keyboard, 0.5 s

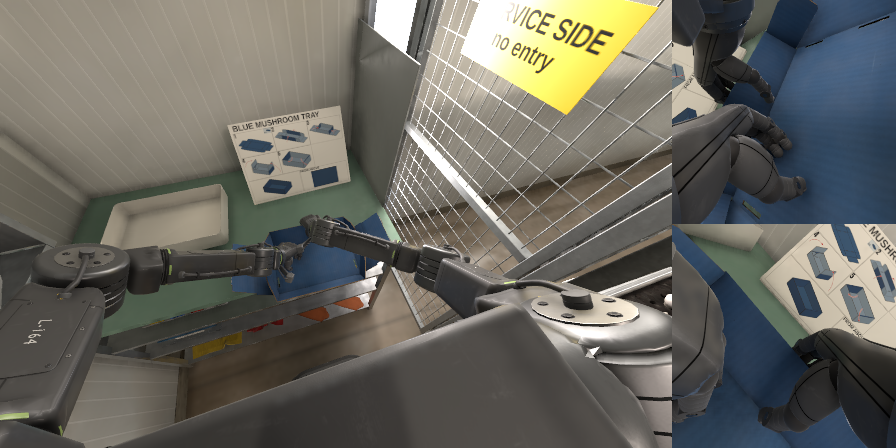R -97 668 437, -7 99 14, -48 -15 87, 45, tips 13 11 104, 18 68 105, 3 69 105, -11 68 102, -23 71 92. L -140 686 332, 0 100 -1, -43 -1 -90, 31, tips 12 -17 105, 18 -61 105, 3 -62 105, -11 -61 102, -23 -63 92. Base. Camera 701, 0 81 58, 100 0 0

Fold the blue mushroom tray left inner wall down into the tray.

R> d3 f17 s10 i2 j1 x1 index -1 0 0 L> x5 index 0 1 0 middle 0 1 1
